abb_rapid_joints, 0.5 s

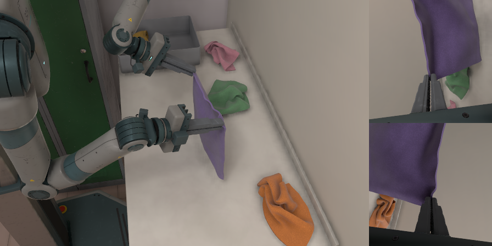R joints -10 -8 12 141 21 -63 67, 542 -235 296, 94 13 -32, 31 4 95, 3. L joints 85 14 -119 135 15 -102 31, 543 13 299, 82 -11 -55, -55 7 -83, 4. Torso joints 938. Base. Camera 258 -855 1029, 20 65 -73, 95 -30 -1
T_ROB_R: MoveAbsJ [-9.7,-8.3,12.2,141.3,20.6,-63.1,67.5], vmax, fine, tool0;
T_ROB_R: g_MoveTo 2.6;
T_ROB_L: MoveAbsJ [84.7,14.1,-119.4,134.5,15.0,-102.0,30.6], vmax, fine, tool0;
T_ROB_L: g_MoveTo 3.9;
Set_torso [937.6];
Set_base [0.0,0.0,0.0];

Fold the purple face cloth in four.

T_ROB_R: MoveAbsJ [1.3,-8.1,11.1,125.1,13.3,-67.6,67.8], vmax, fine, tool0;
T_ROB_R: g_MoveTo 0.0;
T_ROB_L: MoveAbsJ [81.6,15.8,-123.3,117.4,9.3,-85.1,28.8], vmax, fine, tool0;
T_ROB_L: g_MoveTo 6.4;
Set_torso [936.7];
Set_base [0.0,-0.1,0.0];
